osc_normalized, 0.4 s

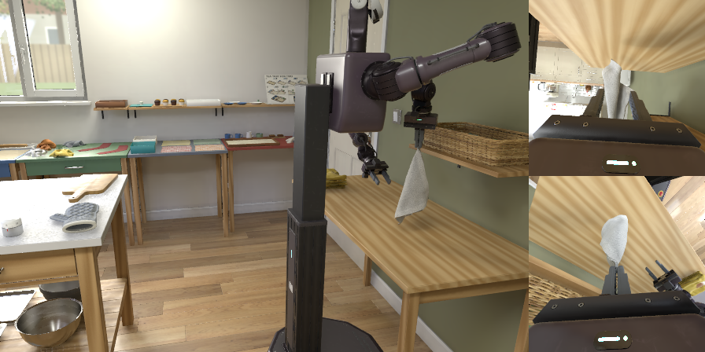R 312 -53 391, 14 17 -98, -73 69 2, 2. L 312 182 175, -2 -91 -42, 100 -2 1, 45. Base. Camera -589 -1359 676, 21 94 -27, 98 -22 0

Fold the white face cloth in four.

[0.000, -0.002, 0.001, -0.061, -0.082, 0.452, 1.00, 0.000, 0.000, 0.000, 0.000, 0.000, 0.000, 0.19, 0.000, 0.000, 0.000]
